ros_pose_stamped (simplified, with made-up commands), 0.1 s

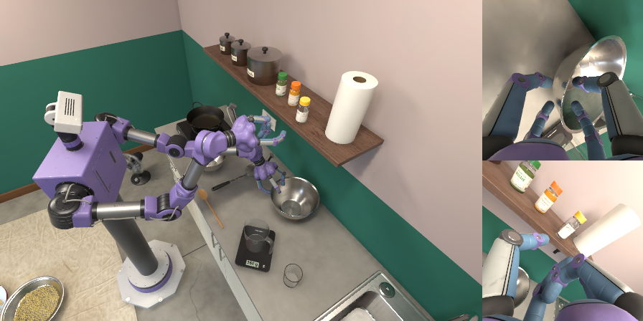R 841 -76 626, 90 42 -10, 42 -91 2, 79, tips 0 -49 179, -26 0 110, 0 49 178, 15 0 140. L 919 30 106, 50 -30 -81, 86 31 41, 60, tips 0 40 179, 39 0 179, 0 -40 179, -40 0 179. Camera 662 -839 1248, 5 69 -72, 100 -7 0
right_pose: {position: {x: 0.8413, y: -0.0765, z: 0.6263}, orientation: {x: -0.721, y: -0.167, z: -0.658, w: 0.137}}
right_gripper: {position: 0.0790}
right_thumb: {thumb_x: 0.0000, thumb_y: -0.0494, thumb_z: 0.1786}
right_index: {index_x: -0.0265, index_y: 0.0000, index_z: 0.1103}
right_middle: {middle_x: -0.0001, middle_y: 0.0492, middle_z: 0.1784}
right_ring: {ring_x: 0.0154, ring_y: 0.0002, ring_z: 0.1398}
left_pose: {position: {x: 0.9186, y: 0.0300, z: 0.1058}, orientation: {x: 0.587, y: 0.749, z: 0.037, w: 0.304}}
left_gripper: {position: 0.0601}
left_thumb: {thumb_x: 0.0000, thumb_y: 0.0399, thumb_z: 0.1789}
left_index: {index_x: 0.0394, index_y: -0.0004, index_z: 0.1786}
left_middle: {middle_x: -0.0001, middle_y: -0.0398, middle_z: 0.1791}
left_ring: {ring_x: -0.0397, ring_y: 0.0001, ring_z: 0.1789}

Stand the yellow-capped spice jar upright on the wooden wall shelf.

right_pose: {position: {x: 0.8411, y: -0.0763, z: 0.6264}, orientation: {x: -0.721, y: -0.167, z: -0.659, w: 0.137}}
right_thumb: {thumb_x: 0.0000, thumb_y: -0.0491, thumb_z: 0.1787}
right_index: {index_x: -0.0260, index_y: 0.0000, index_z: 0.1141}
right_middle: {middle_x: 0.0000, middle_y: 0.0493, middle_z: 0.1784}
right_ring: {ring_x: 0.0216, ring_y: 0.0002, ring_z: 0.1290}
left_pose: {position: {x: 0.9141, y: 0.0330, z: 0.1256}, orientation: {x: 0.587, y: 0.749, z: 0.037, w: 0.304}}
left_gripper: {position: 0.0599}
left_thumb: {thumb_x: 0.0000, thumb_y: 0.0400, thumb_z: 0.1789}
left_index: {index_x: 0.0388, index_y: -0.0003, index_z: 0.1790}
left_middle: {middle_x: -0.0003, middle_y: -0.0395, middle_z: 0.1790}
left_ring: {ring_x: -0.0399, ring_y: 0.0001, ring_z: 0.1784}
